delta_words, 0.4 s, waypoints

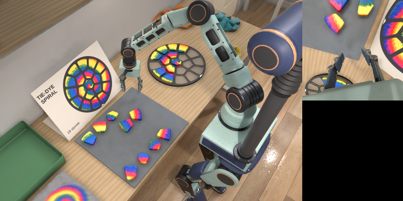R -98 1145 934, 0 100 -1, -99 0 11, 69. Base. Camera 1224, 0 80 60, 100 0 0

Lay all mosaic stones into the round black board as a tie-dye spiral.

R left 90 down 11 near 114 ccw 28 B500500500
